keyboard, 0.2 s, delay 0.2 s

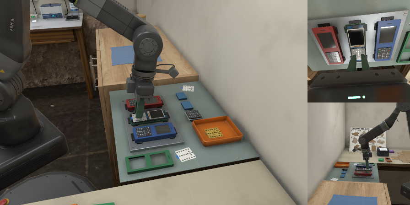R -51 428 595, -15 99 -3, 21 0 -98, 14. Camera 469, -1 55 83, 100 1 0

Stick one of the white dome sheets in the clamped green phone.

> l1
